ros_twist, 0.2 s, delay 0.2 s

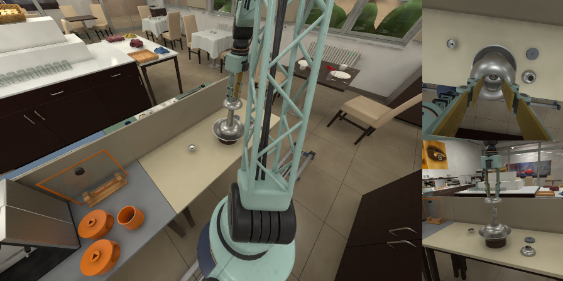R 512 -487 1150, -1 2 -100, 0 -100 -2, 51. Camera 37 155 1634, 48 -45 -76, -69 -73 0

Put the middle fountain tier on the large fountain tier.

twist: {linear: {x: 0.001, y: 0.003, z: 0.000}, angular: {x: 0.00, y: 0.00, z: 0.00}}
gripper: {position: 0.037}
